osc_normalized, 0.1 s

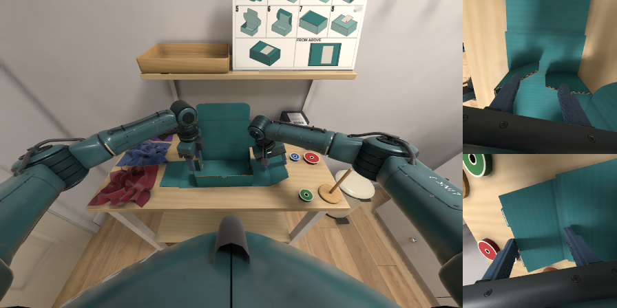R 522 -179 44, 3 -42 -90, -2 90 -43, 70. L 504 140 81, -2 0 -100, 99 -16 -2, 57. Base. Head 0 46. Camera 108 0 529, 70 0 -72, 0 -100 0

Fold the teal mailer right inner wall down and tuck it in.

[0.000, -0.038, -0.029, 0.101, 0.005, -0.003, -0.27, 0.000, 0.000, 0.000, 0.000, 0.000, 0.000, -0.05, 0.000, 0.000, 0.000, 0.000, 0.000]
